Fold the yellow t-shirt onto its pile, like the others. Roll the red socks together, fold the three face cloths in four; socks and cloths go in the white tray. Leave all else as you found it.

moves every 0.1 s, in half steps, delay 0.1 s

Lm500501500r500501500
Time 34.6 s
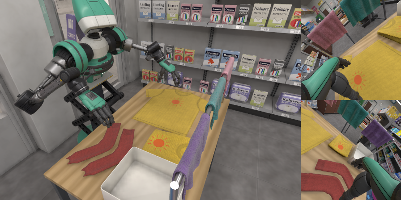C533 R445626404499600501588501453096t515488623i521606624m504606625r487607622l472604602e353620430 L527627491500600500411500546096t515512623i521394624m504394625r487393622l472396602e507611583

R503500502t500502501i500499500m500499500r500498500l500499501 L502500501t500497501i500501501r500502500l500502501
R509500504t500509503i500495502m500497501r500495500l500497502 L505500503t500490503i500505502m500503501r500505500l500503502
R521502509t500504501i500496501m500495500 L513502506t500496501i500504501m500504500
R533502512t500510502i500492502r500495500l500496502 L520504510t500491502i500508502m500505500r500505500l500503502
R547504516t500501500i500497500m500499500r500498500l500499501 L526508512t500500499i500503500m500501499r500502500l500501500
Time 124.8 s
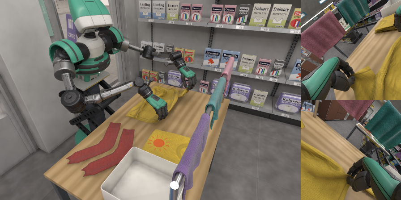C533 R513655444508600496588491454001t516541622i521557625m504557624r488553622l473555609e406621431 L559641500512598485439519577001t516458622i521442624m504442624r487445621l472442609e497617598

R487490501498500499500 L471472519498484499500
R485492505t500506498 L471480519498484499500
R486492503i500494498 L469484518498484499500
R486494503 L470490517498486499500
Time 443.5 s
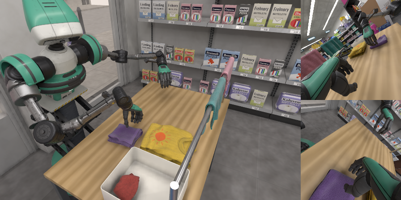C533 R472656431492598485546517587040t515519624i521574625m504574625r487575622l473577609e394631389 L520638501505590458489543590034t514477624i521428626m504429626r487428622l472426609e445619582

R499526502503506499500
R499526502500508500500
R499526502500506500500
R500522500501506498500
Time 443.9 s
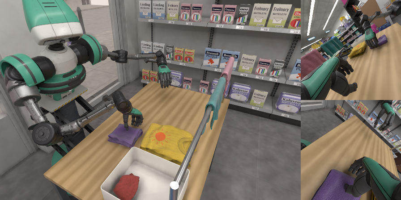C533 R472661431492599486550516585040t515519624i521574625m504574625r487575622l473577609e392633389 L520638501505590458489543590034t514477624i521428626m504429626r487428622l472426609e445619582

R500516500501504498500
R499510502
hold
hold
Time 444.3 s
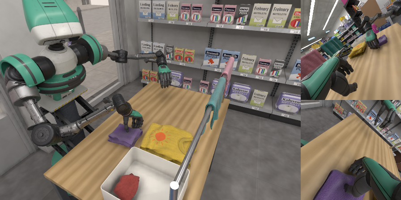C533 R472664431492599487552516584040t514519624i521574625m504574625r487575622l473577609e390635389 L520638501505590458489543590034t514477624i521428626m504429626r487428622l472426609e445619582

R500502500
Rt501500501
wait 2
R500504500
R500506500
Rt502500500
hold
L500500500
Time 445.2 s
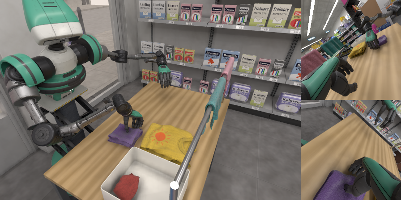C533 R472664431492599486552516584040t515519625i521574625m504574625r487575622l473577609e390635389 L520638501505590458489543590034t514477624i521428626m504429626r487428622l472426609e445619582

Rt502501500
Rt501502500r500498500l500498500
R498502499t501506499i500498500m500498500r500494500l500494500
R498502496499502502500t500503500m500497500r500497500l500499500
Rt501504500i500499500m500499500r500496500l500496500
R497504498499500502500t501508499i500497500m500498500r500497500l500497500
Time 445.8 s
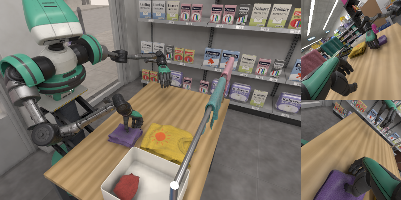C533 R472664431491599486553517583036t515521624i521572625m504572625r487571622l473574609e390634389 L520638501505590458489543590034t514477624i521428626m504429626r487428622l472426609e445619582

R497504498497498501500t501512498i500494499m500497499l500496500
R498502496496500502500t501512498r500497500l500497500
R498502496496500502500t501511498i500495499m500497499l500497500
R498504499498500503500t501509498m500497499r500497500 L500500500
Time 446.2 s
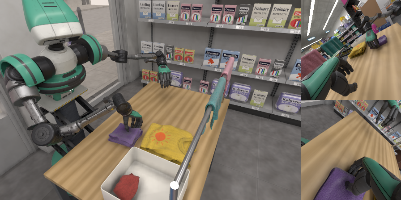C533 R471664430490598483552519583025t515528623i521567624m504570625r487567622l473569609e391634389 L519638501505590458489543590034t514477624i521428626m504429626r487428622l472426609e445619582

R498504499498500503500i500497500m500497500l500498500
R498502499496500502500t501507499m500497500r500498500l500498500
R498502496496500502500i500498500r500498500
R498504496495500504500t501506499i500497500m500498500r500498500l500498500
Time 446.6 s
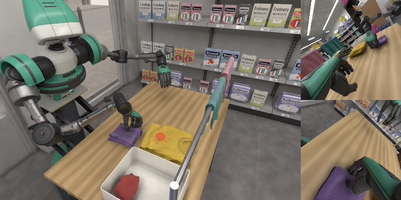C533 R471664429488597481552522583019t515532623i521565625m504567624r487565622l473567609e392633389 L519638501505590458489543590034t514477624i521428626m504429626r487428622l472426609e445619582

R498504496495500504500t501506499m500497500r500497500l500498500
R499504497493500503500t501506499i500496500l500498500
R498504496492500505500i500496499m500497500r500498500l500498500
R498504496492500505500t501506499i499495499m500497500r500498500l500497500
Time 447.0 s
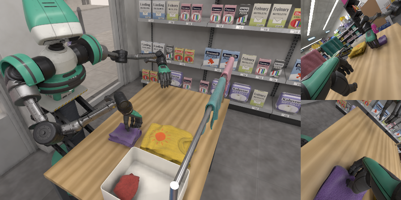C533 R471664429486596477551526582015t515534623i521564625m504565625r487562622l473564609e393633389 L519638501505590458489543590034t514477624i521428626m504429626r487428622l472426609e445619582

Rt501506499r500498500
R499504497499500502500i500496499m500497499r500498500
Rt501506498i500496499r500498500l499498500
Rt502507498i500495499m500497499r500498500
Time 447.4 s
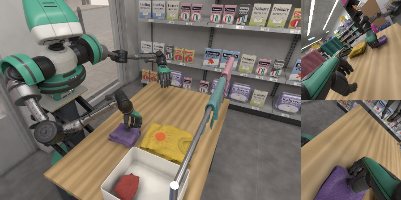C533 R470664429485596475550530581012t514536623i521562625m504563625r487560622l473562609e394632390 L519638501505590458489543590034t514477624i521428626m504429626r487428622l472426609e445619582

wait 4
Rr500499499l500499500
hold
hold
Rr500499500
R499502497
R498500496
R498496496
R497490493m500497500
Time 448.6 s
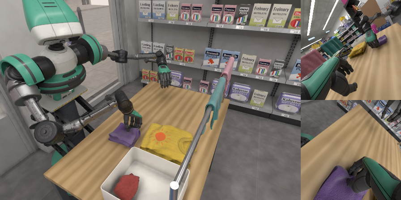C533 R470664428484596475550530581011t515536623i521561625m504562625r487558622l472559609e394632390 L520638501505590458489543590034t514477624i521428626m504429626r487428622l472426609e445619582

R497482491
R495476490t501507498i500496499
R495474490r500499500
R495470490501498498500i500495499m500498499l500499500
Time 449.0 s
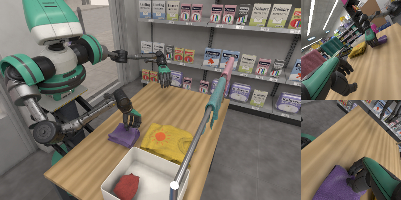C533 R470660427484596475550530581008t515537623i521561625m504561625r487558622l472559609e394631388 L520638501505590458489543590034t514477624i521428626m504429626r487428622l472426609e445619582

R495468490e500486486
R494466487t501507498m500497499r500499500
R495466485502500501500
R494468487
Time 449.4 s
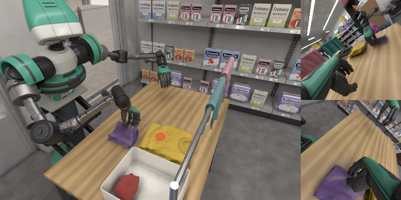C533 R469654424485596475550529582008t515537623i521560625m504561625r487557622l472558609e394628386 L520638501505590458489543590034t514477624i521428626m504429626r487428622l472426609e445619582

R494468487r500499500l500499500
R496466483500498500500
R500462478
R501460472501498498500
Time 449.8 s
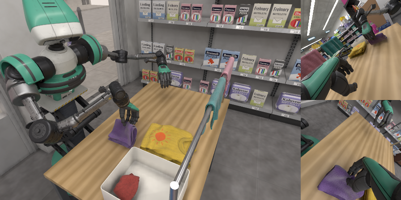C533 R468647421485596476549528582008t515537623i521560625m504560625r487556622l472558609e394626384 L520638501505590458489543590034t514477624i521428626m504429626r487428622l472426609e445619582

R503456469
R505454463503498499500
R509450460e507458478
R509448456500498500500e505452474
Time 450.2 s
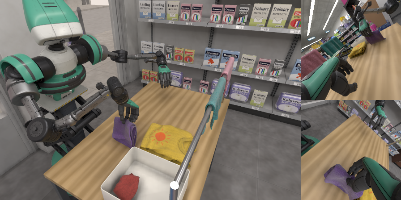C533 R469639414486596477548527583008t515537623i521560625m504560625r487556622l472558609e395622382 L520638501505590458489543590034t514477624i521428626m504429626r487428622l472426609e445619582

R510446454500498500500e507454481
R510448454501498498500e506456483
R513448454501498498500e505450482
R513448454501498498500e506452487
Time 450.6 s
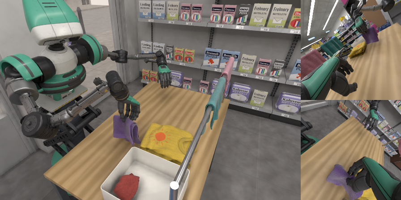C533 R471628405487597477547526584008t516537623i521560625m504560625r487556622l472558609e396613378 L520638501505590458489543590034t514477624i521428626m504429626r487428622l472426609e445619582

R513450454e509456494
R513454458501498498500e507456493
R512458460e507454493
R512460463500498500500e509460497
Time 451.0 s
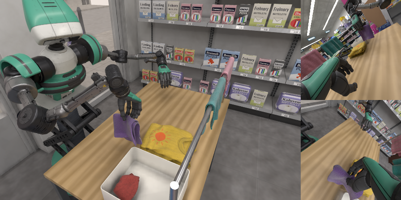C533 R474619396488597478546525585008t516537623i521560625m504560625r487556622l472558609e398603376 L520638501505590458489543590034t514477624i521428626m504429626r487428622l472426609e445619582

R510464466
R508472472
R507476478501498498500
R504482486
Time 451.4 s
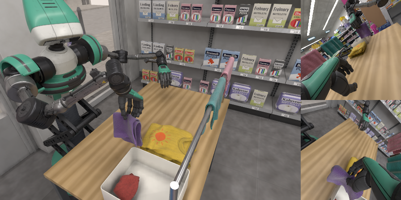C533 R476612390488597478546525585008t516537623i521560625m504560625r487556622l472557609e400596376 L520638501505590458489543590034t514477624i521428626m504429626r487428622l472426609e445619582

R501490491
R500494496
hold
hold
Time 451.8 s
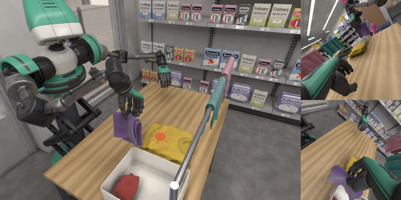C533 R477610388489597479545524586008t516537623i521560625m504560625r487556622l472557609e400594376 L520638501505590458489543590034t514477624i521428626m504429626r487428622l472426609e445619582

hold
R500500500
hold
hold
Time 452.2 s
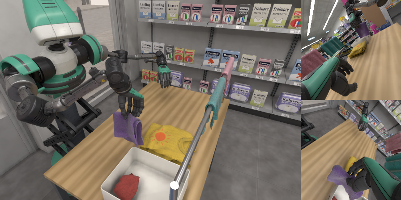C533 R477610388489597478545524586008t516537623i521560625m504560625r487556622l472558609e400594376 L520638501505590458489543590034t514477624i521428626m504429626r487428622l472426609e445619582

hold
hold
hold
hold
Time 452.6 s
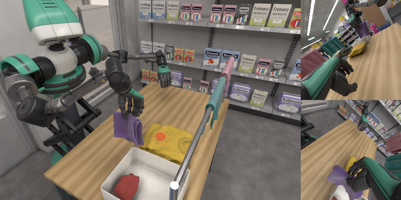C533 R477610388489597478545524586008t516537623i521560625m504560625r487556622l472558609e401594376 L520638501505590458489543590034t514477624i521428626m504429626r487428622l472426609e445619582

hold
hold
hold
B503499500
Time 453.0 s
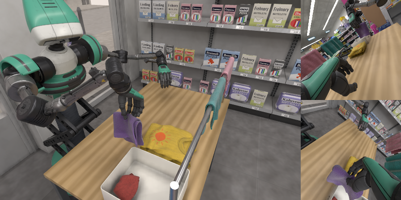C533 R477610388489597478545524586008t516537623i521560625m504560625r487556622l472558609e401594376 L520638501505590458489543590034t514477624i521428626m504429626r487428622l472426609e445619582

B510497500
B518494500
B526491500
B531489500
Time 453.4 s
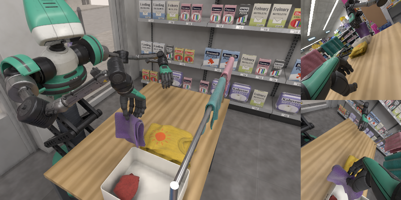C533 R480610385489597478545524586008t516537623i521560625m504560625r487556622l472558609e403594373 L523638498505590457489543590034t514477624i521428626m504429626r487428622l472426609e447619579

B535487499
B536487499
B536487500
B533489500
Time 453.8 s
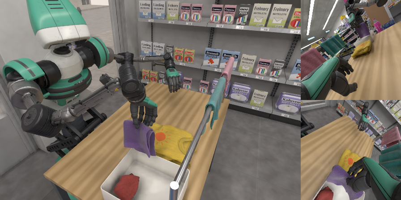C533 R490610373489597479545524586008t516537623i521560625m504560625r487556622l472557609e412594363 L533638486505590458490543590034t514477624i521428626m504429626r487428622l472426609e457619569

B529490500
B523492499
B516494500
hold
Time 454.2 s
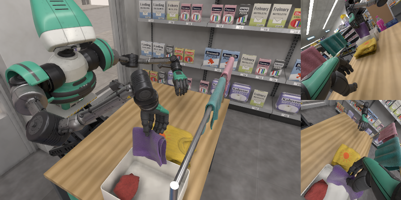C533 R499611364488597479545524586008t516537623i521560625m504560625r487556622l472557609e421594353 L542638477505591458489543590034t514477624i521428626m504429626r487428622l472426609e466619559

hold
hold
hold
hold
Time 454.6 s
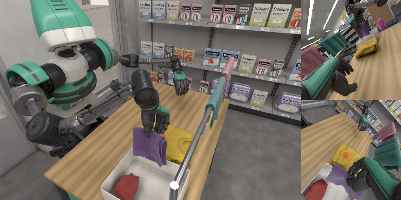C533 R498610364489597478545524586008t516537623i521560625m504560625r487556622l472558609e422594352 L541638477505590457490543590034t514477624i521428626m504429626r487428622l472426609e467619558

hold
hold
hold
hold
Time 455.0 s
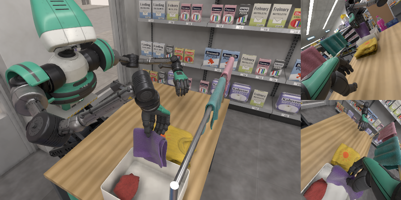C533 R499610364489597479545524586008t516537623i521560625m504560625r487556622l472558609e422594352 L542638477505590458490543590034t514477624i521428626m504429626r487428622l472426609e467619558

hold
hold
hold
hold
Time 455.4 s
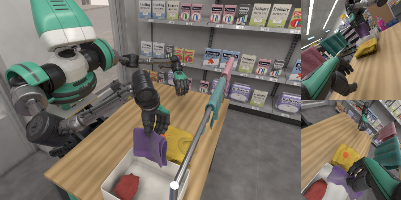C533 R499610364489597479545524586008t516537623i521560625m504560625r487556622l472558609e422594352 L542638477505590458490543590034t514477624i521428626m504429626r487428622l472426609e467619558

hold
hold
hold
hold
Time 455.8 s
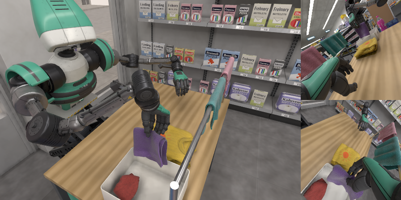C533 R499610364489597478545524586008t516537623i521560625m504560625r487556622l472558609e422594352 L542638477505590458490543590034t514477624i521428626m504429626r487428622l472426609e467619558

hold
hold
hold
hold
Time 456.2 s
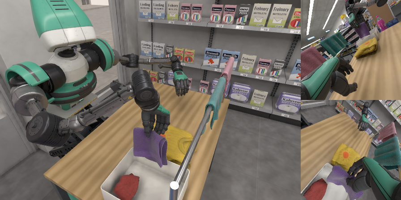C533 R499610364489597478545524586008t516537623i521560625m504560625r487556622l472558609e422594352 L542638477505590458490543590034t514477624i521428626m504429626r487428622l472426609e467619558

hold
R500500496
R500500488
R502500478
